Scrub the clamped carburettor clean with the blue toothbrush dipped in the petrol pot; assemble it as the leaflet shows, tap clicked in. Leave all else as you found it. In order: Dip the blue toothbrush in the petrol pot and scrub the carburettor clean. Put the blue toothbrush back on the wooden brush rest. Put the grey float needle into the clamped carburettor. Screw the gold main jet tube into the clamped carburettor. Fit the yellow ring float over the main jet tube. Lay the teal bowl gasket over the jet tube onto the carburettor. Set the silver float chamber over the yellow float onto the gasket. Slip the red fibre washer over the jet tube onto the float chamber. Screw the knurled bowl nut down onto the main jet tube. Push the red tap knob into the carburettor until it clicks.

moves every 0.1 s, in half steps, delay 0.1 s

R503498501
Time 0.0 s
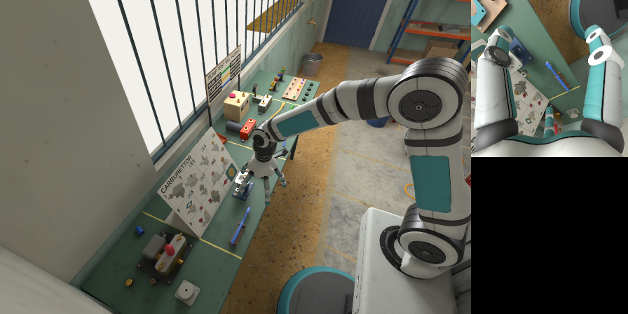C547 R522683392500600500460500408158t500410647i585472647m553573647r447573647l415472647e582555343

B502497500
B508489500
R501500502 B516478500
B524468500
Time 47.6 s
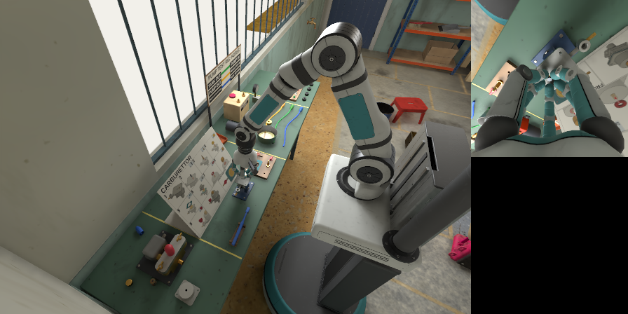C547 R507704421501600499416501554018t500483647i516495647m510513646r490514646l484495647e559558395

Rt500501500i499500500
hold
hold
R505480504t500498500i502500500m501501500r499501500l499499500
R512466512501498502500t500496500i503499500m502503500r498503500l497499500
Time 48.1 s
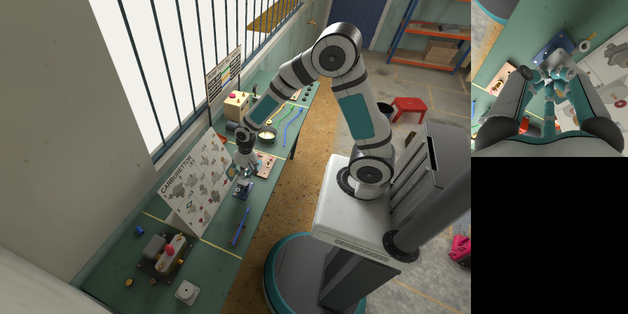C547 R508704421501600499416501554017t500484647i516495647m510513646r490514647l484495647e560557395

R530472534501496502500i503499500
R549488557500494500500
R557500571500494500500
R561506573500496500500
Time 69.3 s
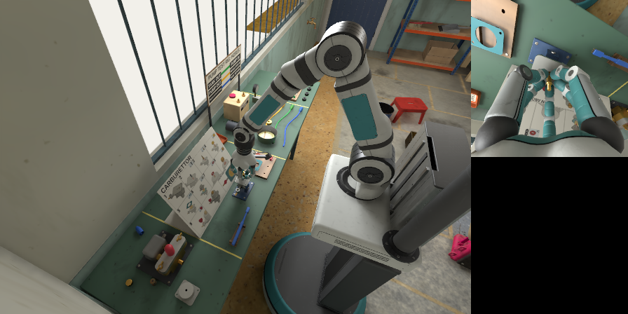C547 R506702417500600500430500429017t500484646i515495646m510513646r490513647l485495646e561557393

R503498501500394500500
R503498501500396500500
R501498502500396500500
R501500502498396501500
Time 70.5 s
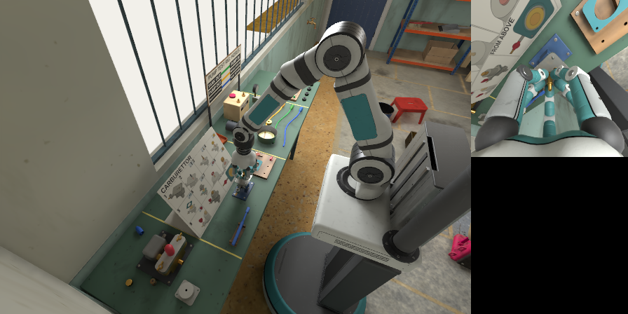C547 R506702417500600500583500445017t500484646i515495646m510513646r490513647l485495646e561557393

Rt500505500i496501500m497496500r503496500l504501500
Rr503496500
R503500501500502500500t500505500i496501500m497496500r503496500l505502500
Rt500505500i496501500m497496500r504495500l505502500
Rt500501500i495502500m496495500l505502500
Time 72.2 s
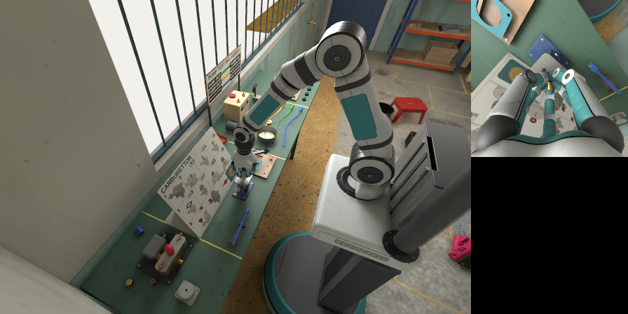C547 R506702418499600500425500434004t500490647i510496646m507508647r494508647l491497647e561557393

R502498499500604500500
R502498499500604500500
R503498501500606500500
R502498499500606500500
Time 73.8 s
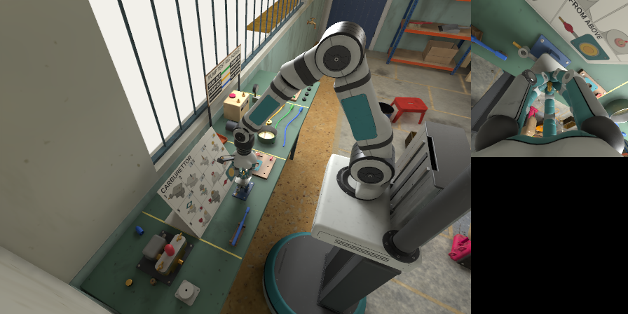C547 R506702417501600500577500564004t500490647i510497646m506508647r494508647l490498647e560557393

R503498501500604500500
R503498501500604500500
R503498501500598500500
R503498501500562500500
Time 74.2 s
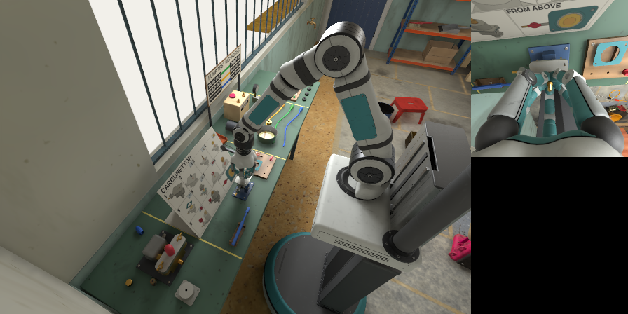C547 R506702417500600499600500491004t500490647i510497646m506508647r494508647l490498647e560557393

hold
Rt500514492i484508489m486485488l517505489
hold
Rt500510494i487506492m489489491r509487491l513504492
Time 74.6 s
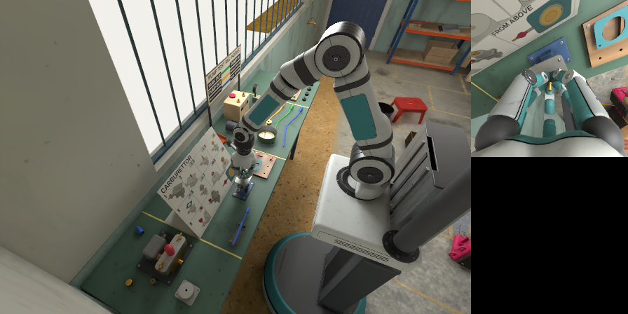C547 R506702417500600499596500473005t500490647i510497646m506508647r494508647l490498647e560557393

Rt500503498i495502497m496496497r503495497l504502497
Rt500499500i500500499m500500499r500500499l499500500
Ri501500500m501500500r500501500
R503500501500498500500t500499500r500501500
Ri501500500m500500499l500500499
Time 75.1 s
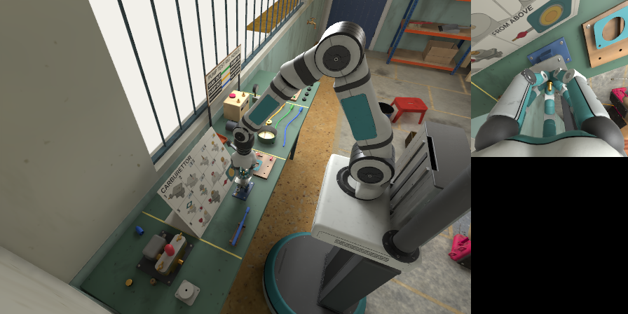C547 R506702417500600499596500474008t500488647i512496647m508510648r493510648l489497647e560557393

R503500501500492500500t500497499i502499499m501502499r498502499l497499499
R503498501500456500500t500495499i505498499m503504499r497504499l495498499
R503498501501416502500i503499500m502503500l496498500
R503498501501400502500t500498500m501502500r498502500l498499500
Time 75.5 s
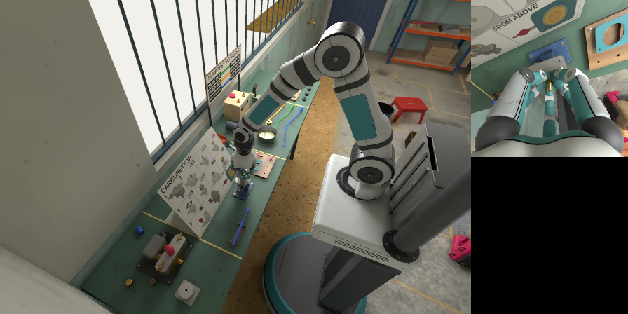C547 R506702417501600500600499497014t500485646i514495646m509512646r491512647l486496646e560557393

R503498501500398500500
R500498500500396500500
R502498499498396501500
R503498501498398501500
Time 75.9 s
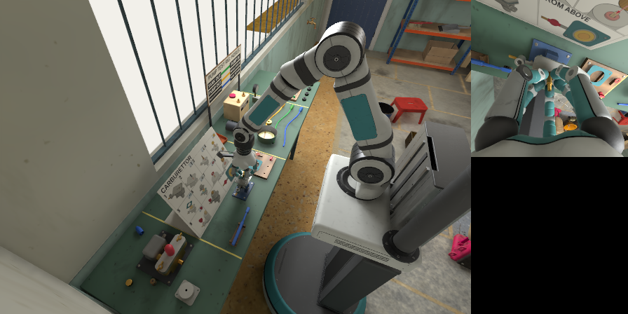C547 R506702417500600500573500569017t500484646i516495646m509513647r490513647l485495646e560557393

R504498502500398500500
R503498501500396500500
R503498501500396500500
R503498501500396500500
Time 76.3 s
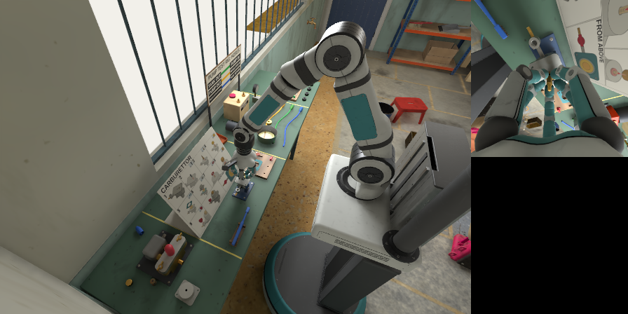C547 R506702417500600500503500600017t500484646i516495646m509513647r490513647l485495646e560557393

R503498501500396500500r501500500
R503498501500398500500
R503498501500398500500
R503498501500396500500
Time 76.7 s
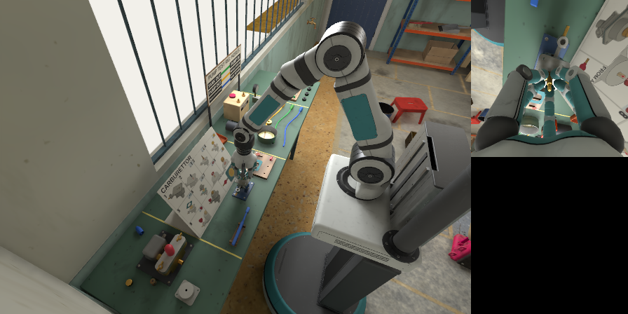C547 R506702417500600500432500573017t500484646i516495646m509513647r491513647l485495646e561557393

R503498501498396501500
R503500501498396501500
R503500501500396500500
R503498501500398500500
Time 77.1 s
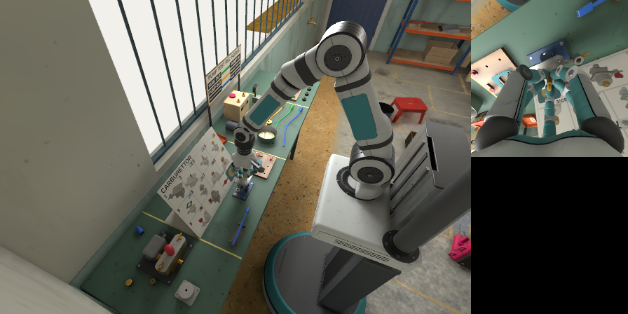C547 R506702417500600500400500503017t500484646i516495646m509513647r491513647l485495646e561557393

R503498501500398500500
R503498501501396502500
R503498501501396502500
R503498501500396500500
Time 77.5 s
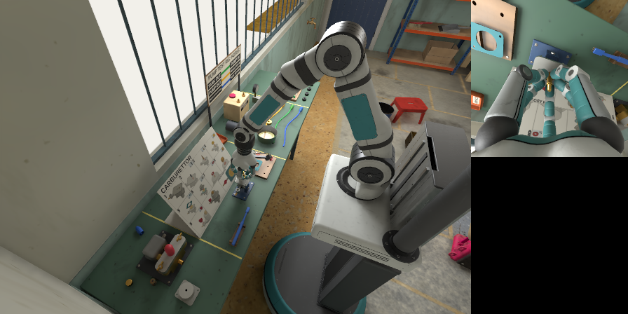C547 R506702417499600500427500432017t500484646i516495646m509513647r491513647l485495646e561557393

R501498502500396500500
R501498502500398500500
R503498501500398500500
R502500499500396500500
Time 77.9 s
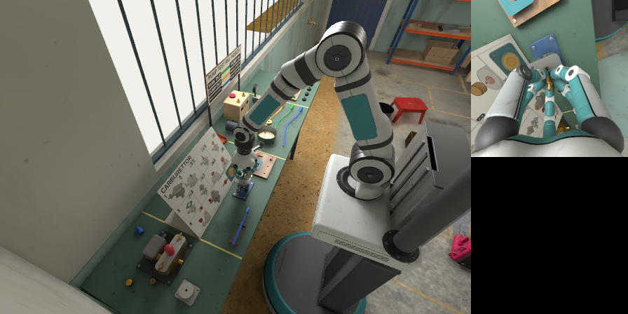C547 R506702418500600500496500400017t500484646i516495646m509513647r491513647l485495646e561557393

R502500499500396500500
R503498501500396500500
R503498501498404501500
R503498501498440501500
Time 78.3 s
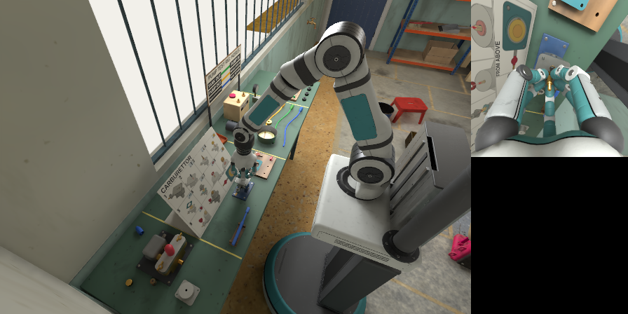C547 R506702417500600500568499426017t500484646i516495646m509513647r491513647l485495646e560557393

hold
hold
hold
Rt500503500i497501500m498497500r502497500l503501500
Rt500504500i496501500m497496500r503495500l504501500
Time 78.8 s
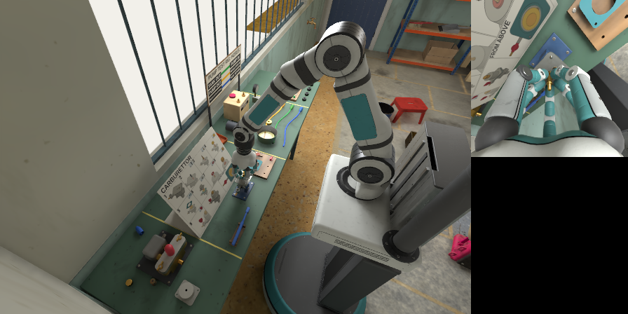C547 R506702417500600499579499439017t500484646i516495646m509513647r491513647l485495646e560557393

Rt500504500i495502500m497496500l504501500
R503498501500502500500t500504500i495502500m497496500r503495500l505501500
Rt500505500i495502500m497495500r504495499l505502500
R503498501500508500500t500499500i499500500m496495501r505494502l505502500
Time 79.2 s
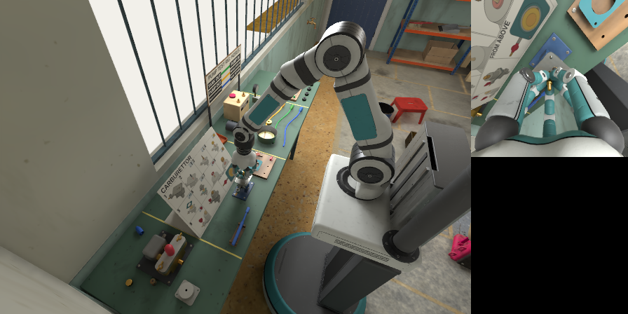C547 R506702417500600499579499438008t500488647i512496647m507509648r493509648l488496647e561557393

R503500501500544500500t500503498i494502496m496495496r504495496l505502497
R503500501500584500500t500508495i487504492m492490491r508489490l512503492
R501500502500602500500t500514492i481507487m489485486r511483483l517505487
R503498501500604500500m488485487l518505488
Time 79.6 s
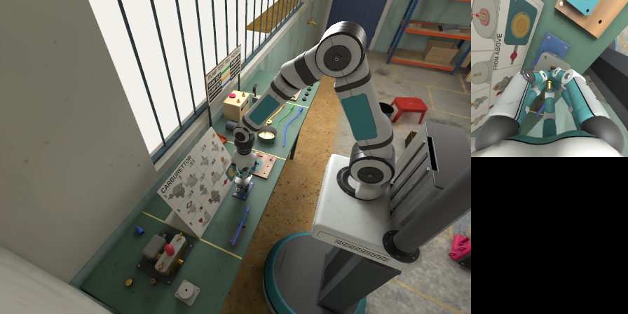C547 R506702417500600499546499411005t500488647i510496647m506508647r495508648l490497647e560557393

R503498501500604500500l517505488
R503498501500604500500
R503496501502602499500
R503496501502602499500
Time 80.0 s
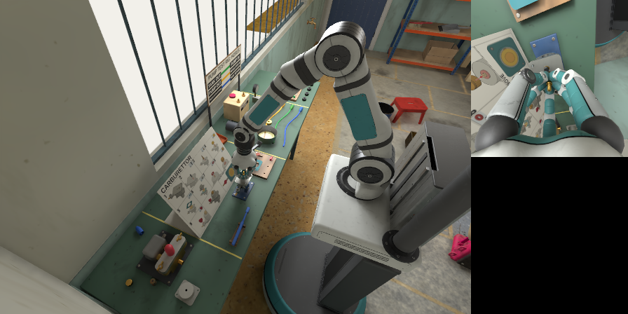C547 R506702417500600499470499405004t500489646i510497646m506508647r495508647l490497646e560557393

R503496501500604500500
R503496501500604500500
R503498501500604500500
R503498501500604500500
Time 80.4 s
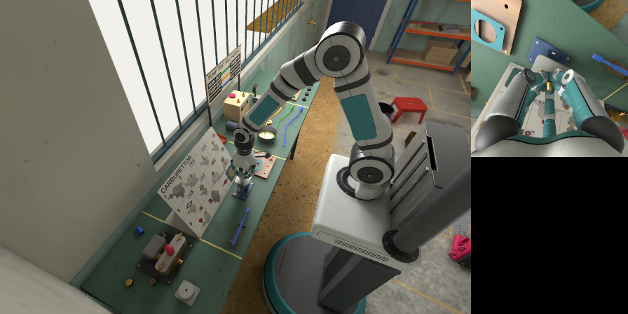C547 R506702417500600500411500454004t500489646i510497646m506508647r494508647l490497646e560557393

R503496501500604500500
R503496501500604500500
R504498500500604500500
R504498500500604500500
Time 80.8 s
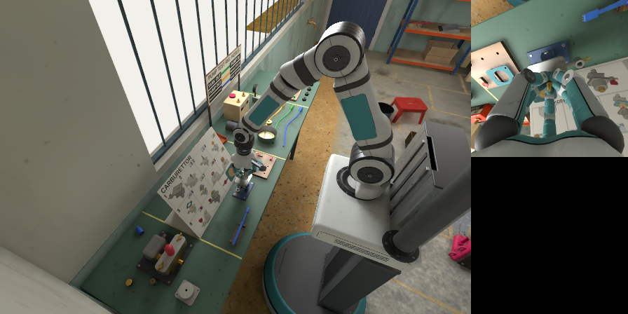C547 R506702417500600500405500530004t500489646i510497646m506508647r494508647l490497646e560557393

R504496500500604500500i483506489m489484487r511482486l517504489
R504496500500604500500
R504498500500602500500
R504498500500602500500
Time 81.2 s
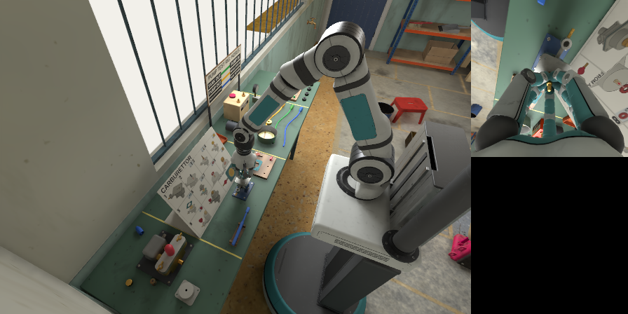C547 R506702418500600500454500589004t500489646i510497646m506508647r495508647l490497646e560557393

R504498500500604500500
R502498499500604500500
R502498499500604500500
R502498499500604500500
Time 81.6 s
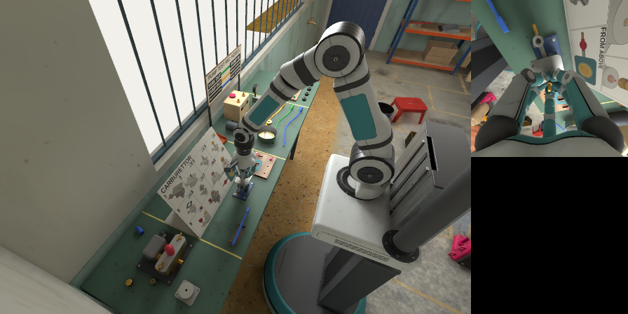C547 R506702418500600500530500595004t500489646i509496646m506508647r495508647l490498646e560557393

R502498499500604500500i484507489r510481485l518501489
R502498499500596500500
R502496499500560500500i485509489m486486487r507480486l517499490
R503496501500522500500i485511489m484488487l517497490
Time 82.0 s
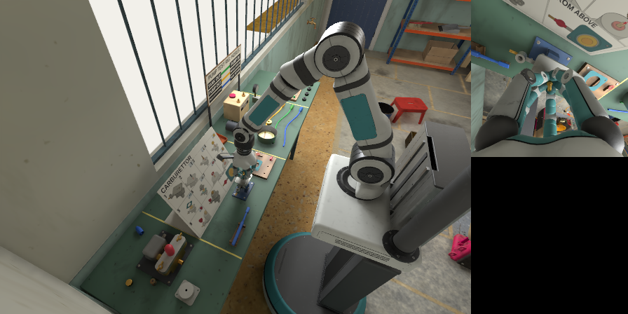C547 R506702417500600500585500552005t500489646i509494646m509506647r498509646l491500646e560557393

hold
Ri485513489m483489487r504479487l517495490
hold
Ri485513489m482489488l518494490
R502496499
R502494499i485514489m482490488r503478487l518493490
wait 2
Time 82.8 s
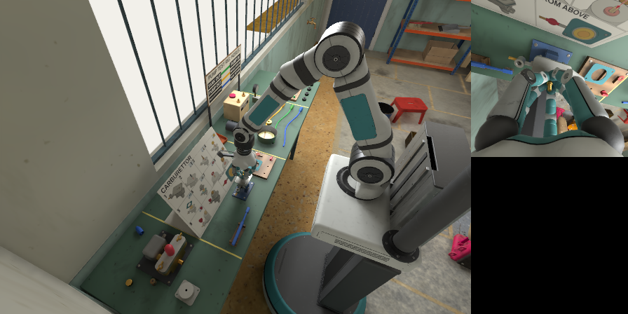C547 R506702417501600500587500549005t500489646i509495647m508506647r497509647l491498646e560557393

Rt500506496i492506495m491494494r504490494l509498495
Rt500499500i499500500m500499500r501500500l500501500
Ri501500500m501500500r499500500l500501500
Rm500501500r499500500l499500500
Rt500499500i501500499r499500499
Ri501500499m499501499r499500499l499499499
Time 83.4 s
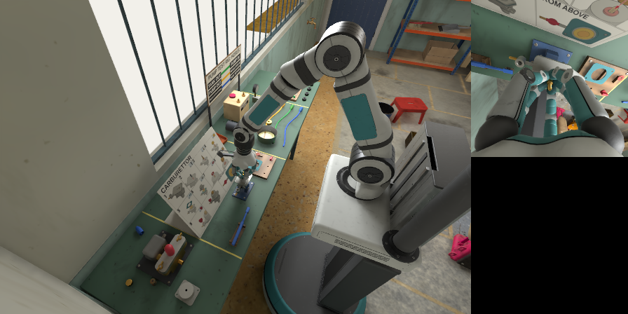C547 R506702417501600500587500549009t500487647i511493647m510508648r496512648l489498646e560557393

Rt500496500i505499499m502504499r497503499l496498499
Ri504500500m501507499r495504499l496498500
Ri503501500r495503500l496498501
Rm499503500r496501500l498498501
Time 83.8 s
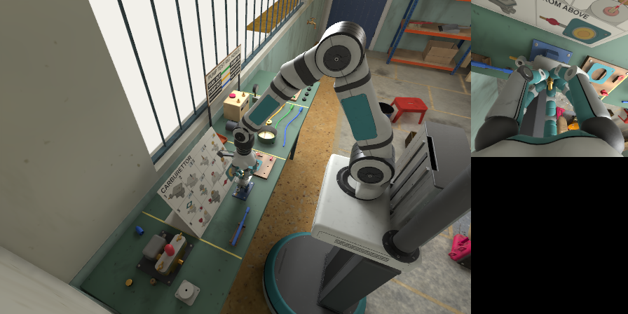C547 R506702417501600500587500549017t500484647i515493647m511513646r492514646l485496646e560557393

hold
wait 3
R503500501
R503502501
hold
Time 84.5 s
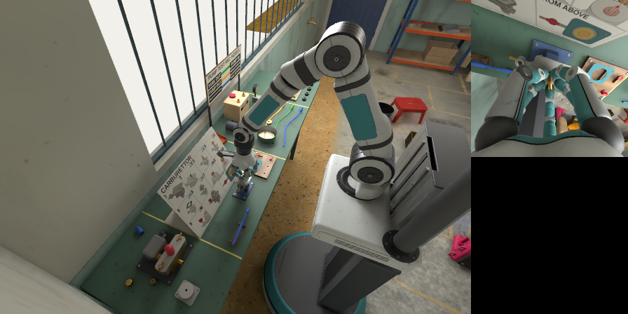C547 R506702417501600500587500549018t500483647i516494647m510513646r490514646l484495646e560557393

hold
hold
R503474501t500496500i504500500m502503500r498502500l496499500
R504448502t500493500i507498500m504506500r496505500l493497500
R508428514t500490500i510497500m506508500r494508500l490497500
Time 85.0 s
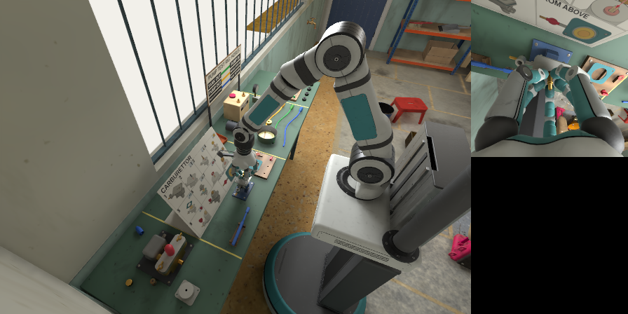C547 R506699417500600500587500549021t500482647i517494647m511515646r490515646l483495646e564555391

R513422529500496500500t500489500i511496500m506509500r493509500l489496500
R522448559500494500500t500489500i511496500m507510500r493510500l488496500
R531484586500494500500t500492500i509497500r494508500
R538510598t500495500
